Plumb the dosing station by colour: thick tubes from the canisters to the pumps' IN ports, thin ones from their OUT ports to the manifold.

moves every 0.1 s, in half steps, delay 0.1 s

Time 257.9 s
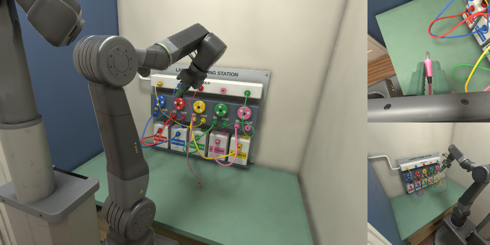C520 R505545454455579543569500573011e462507367

R623488462499532498500
R622488460499532498500
R622488460500532500500
R623488462500534500500
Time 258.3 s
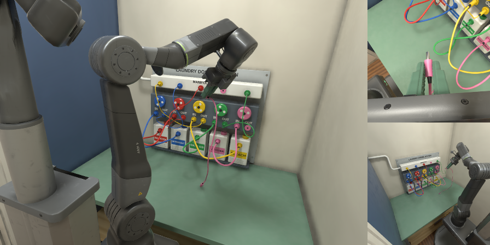C520 R531542445467579552584500554011e468507373

R624488463499534498500
R624490463499532498500
R625494465500532500500
R624498472500534500500
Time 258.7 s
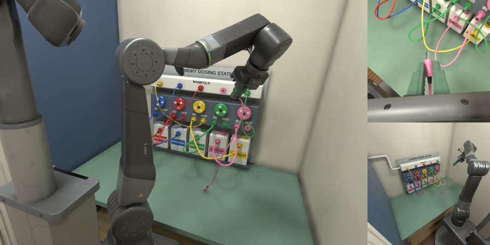C520 R558540437480579558595500532011e480508378

R620512490500536500500
R615528514502536499500
R603546541502534499500
R590560562502532499500
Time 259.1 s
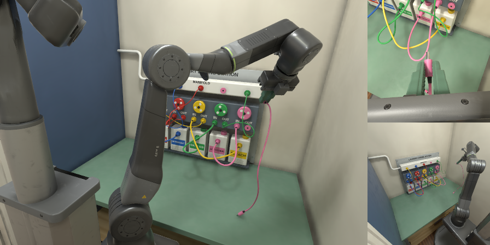C520 R583546439495579561600501507011e495511383

R580568574502530499500
R576570579502528499500
R571570579503528496500
R568572581503528496500
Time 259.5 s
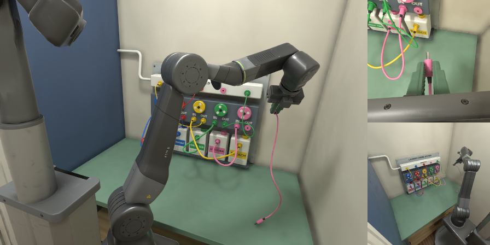C520 R600561454509578562599500485011e505516391

R562574582502526499500
R556576585502524499500
R532580587503520498500
R505582587502514499500
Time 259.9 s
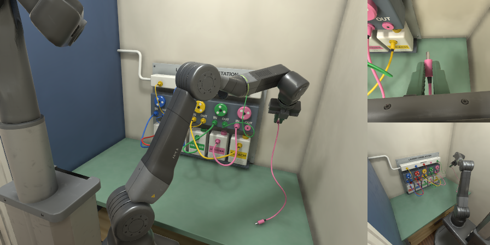C520 R612577472520577560595500468011e514522401

R478580583501508497500
R459574575
R451552557
R453532540
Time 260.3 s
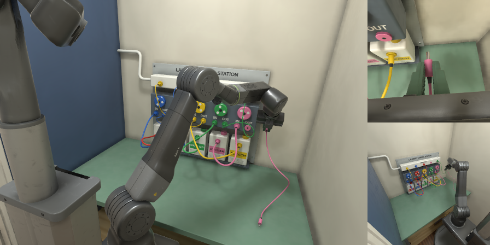C520 R606593488523577560594500465011e513524409

R456522531
R456520529
R455516525
R453510522
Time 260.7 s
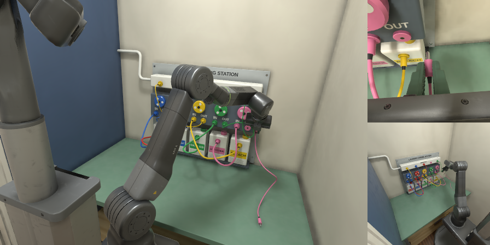C520 R596597495523577560594499465011e508523411

R456506520
R463506516
R477504508
R491500500
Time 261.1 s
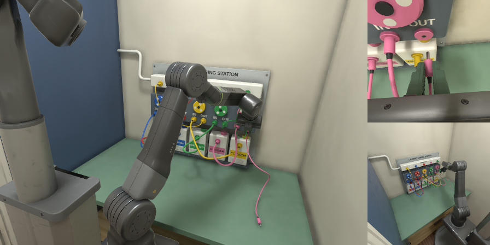C520 R589599499523577560594500465011e505522412

R497498499
hold
hold
hold
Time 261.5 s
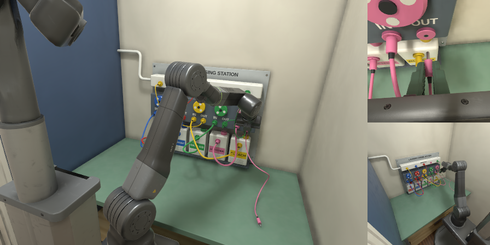C520 R589599499523577560594500465011e505522412

R495498498
hold
hold
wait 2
R501496511
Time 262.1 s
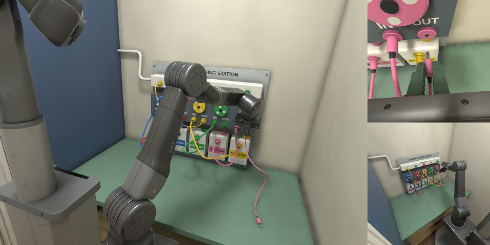C520 R589599499523577560594500465011e504522412

R504496520
R506496524
R508494523501502502500
R506496519
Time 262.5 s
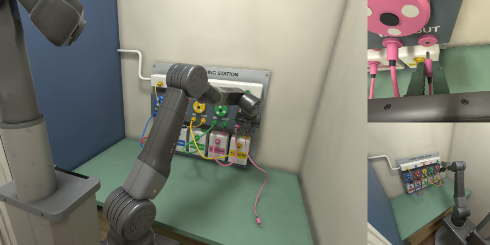C520 R590599503522577560594500465011e506524415

R504498516500500500500
R502496512
R503498510
hold
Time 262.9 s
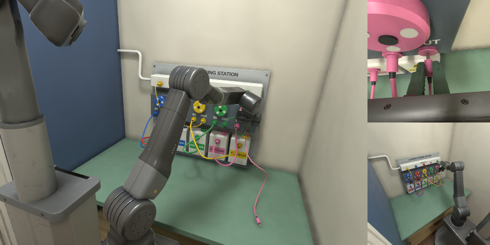C520 R592599506522578559594500465011e508526417

hold
hold
hold
R503498514503500498500
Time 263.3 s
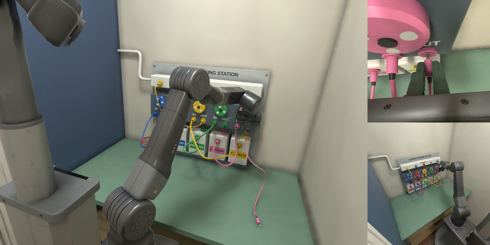C520 R592599506522578559594501465011e508526417

R506498524
R509498532505500497500
R511500537507502496500
R510500535
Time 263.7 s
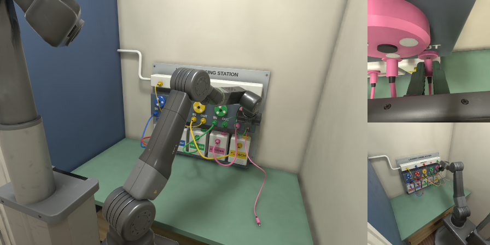C520 R592599508521578559594501465011e509528420

R507500526
R502498512505500497500
R497498499502500499500
R496498493
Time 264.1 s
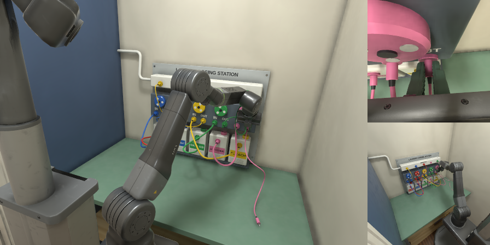C520 R593599509522578559594501465011e509527419

R493498492502500499519
hold
hold
hold
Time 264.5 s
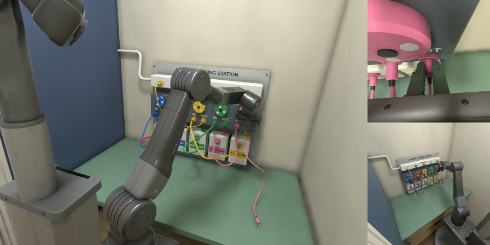C520 R593599509522577560594500465016e508526418

hold
hold
hold
hold
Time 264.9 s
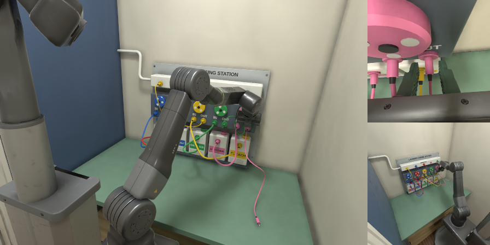C520 R592599508522577560594501465030e508526418

R492480482
R491462464500500500504
R506456449
R525464445
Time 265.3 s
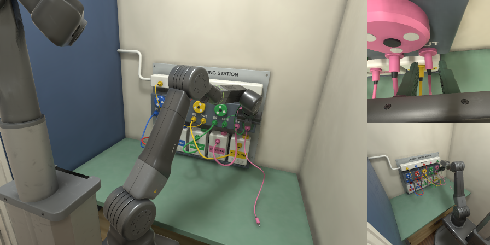C520 R592594503522577560594501465030e506523413

R540472444
R545476441500504500500
R540488428496516500500
R529502413492530502500
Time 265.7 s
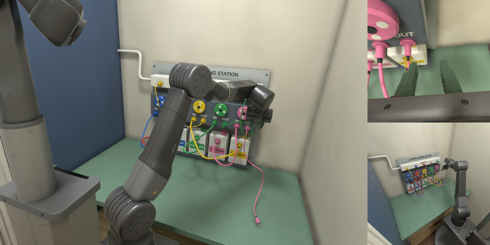C520 R601588490523577559593501462034e508522407

R512524397490550506500
R498542389487568510500
R486550393487574510500
R483554400488574511500
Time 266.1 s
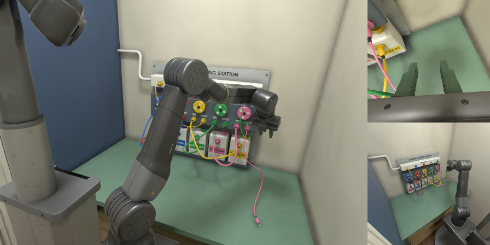C520 R603595467539583539570501429034e502517401

R483556404492576514500
R483556407493580513500
R481558408494584515500
R479558409496586514500
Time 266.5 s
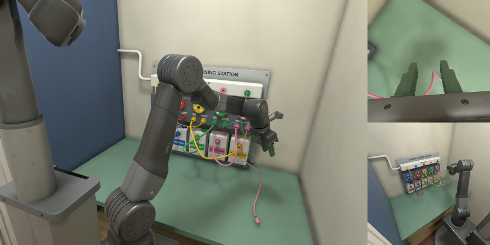C520 R599607447544589509519501402034e501516401

R481558412500588512500
R479558418502588508500
R479558425501588506500
R481556433502590503500
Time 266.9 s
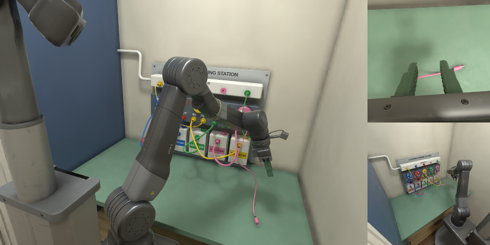C520 R595620428534593483455500411034e506519403

R483554445500590500500
R483552457497588499500
R484548470494588497500
R485544481486586496500
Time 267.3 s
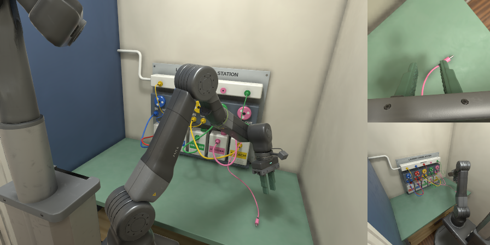C520 R592632417515592465409500459034e516526408

R484540495477584496500
R480540509472582499500
R476550514470570503500
R474560510472556507500
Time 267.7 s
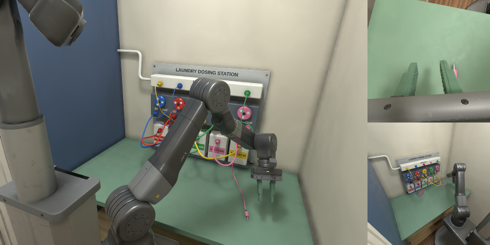C520 R589642417489584448402499520034e529540419

R478556498482532505500
R488544491
R494522490500502500500
hold
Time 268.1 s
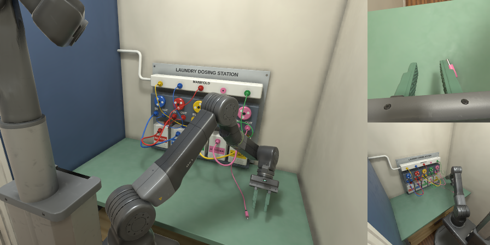C520 R585653417475578442408500539034e535548423

hold
hold
R480498518499504498500
R463500536497510499500
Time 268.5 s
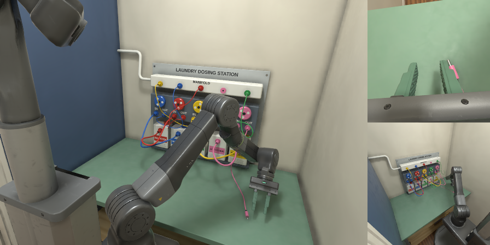C520 R585653417474578442408500540034e535548423

R459500541498512501500
R466498533498512501500
R480498518
hold
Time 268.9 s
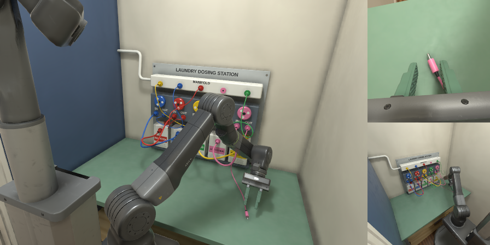C520 R577654425470577443412501548034e532549427

hold
hold
R492508493
R489520488498502501500
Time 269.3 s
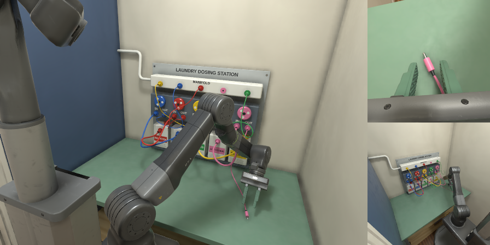C520 R577654425470577443412500548034e532549427

R491530489
R492534490
R493526492
R495516496500500500466
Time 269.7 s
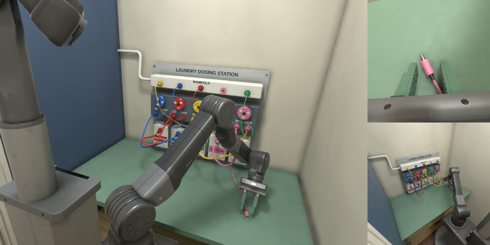C520 R575661423469576443413500549034e534552428

R498508497
hold
R497498499
hold
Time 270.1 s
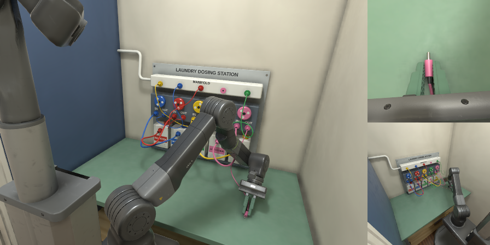C520 R575662422468576443413500549011e535552428

hold
hold
hold
hold
R497474499
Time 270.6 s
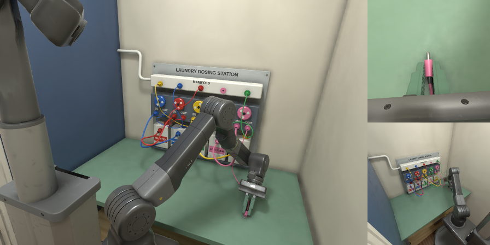C520 R575662422468576443413500549011e535552428

R497452495
R489456472
R478472448
R473482435
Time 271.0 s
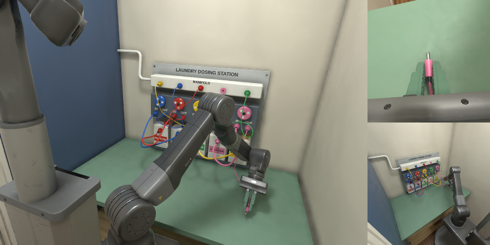C520 R574655418469576443413500548011e532545423

R472486429
R473490426
R471488427500498500500
R467476432500490500500
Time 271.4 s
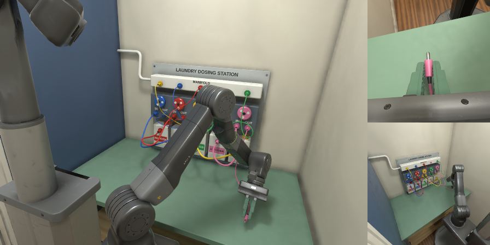C520 R568652403468576443413500548011e529537415

R466460443502478499500
R469432485503454498500
R474406531506434499500
R477398558506426499500
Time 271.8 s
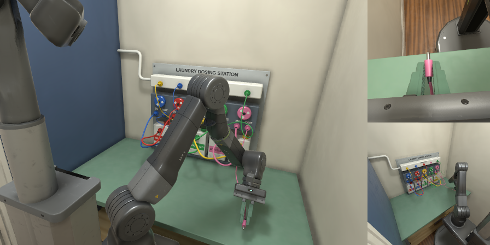C520 R562641396484578439403500524011e512524409

R482400567504426500500
R488404573505426502500
R489406575505428502500
R488406577503430501500
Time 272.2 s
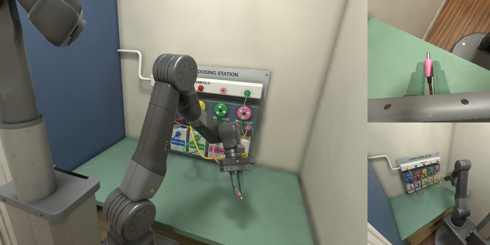C520 R558619411519580443405500468011e489513400

R489406579503430501500
R489408579502428503500
R489408579502428503500
R488408582501428502500
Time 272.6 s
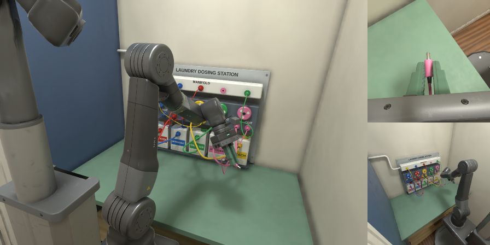C520 R556599429544582462435499424011e476509389

R489406584501428502500
R489408584500428500500
R488408582502426499500
R488408585502426499500
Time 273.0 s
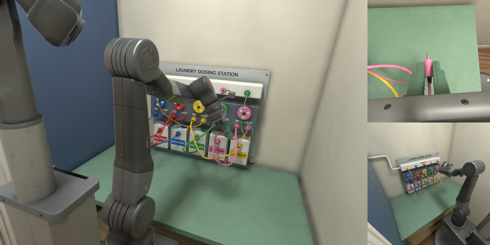C520 R554579447557582491485499401011e470507379

R486410586501426497500
R485414588500428496500
R487416592502428495500
R487426601504426495500
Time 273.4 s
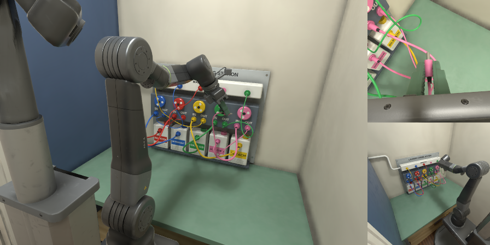C520 R551559467555581522539499408011e469507377

R488440607504426495500
R495466615506428494500
R500492619507432496500
R507510615505442497500
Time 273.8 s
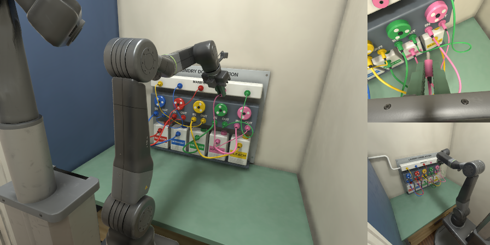C520 R549548491537577551581500441011e474508388

R512520603505456497500
R515518576503476498500
R513512548
R507504521
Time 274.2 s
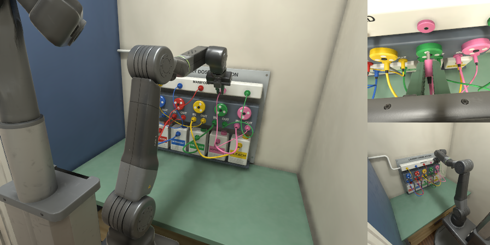C520 R552552511523576561594499465011e482512402

hold
hold
hold
hold
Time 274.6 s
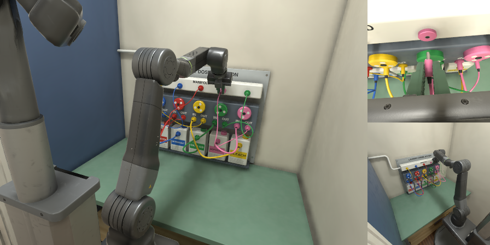C520 R553552513523575561594499465011e482513403

hold
hold
R502498508503500501500
R507496517504500500500
R510496522504500500500
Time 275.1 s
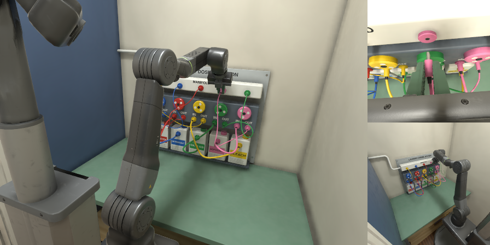C520 R554552515523575562594500465011e483513405

R508496523504500500500
R506498519
R503498514
R504498511
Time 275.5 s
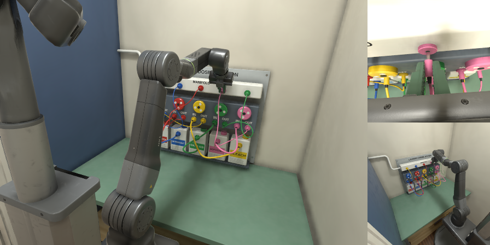C520 R555552519523573564594501465011e485515408

R503498510
R501498506502500499500
hold
hold
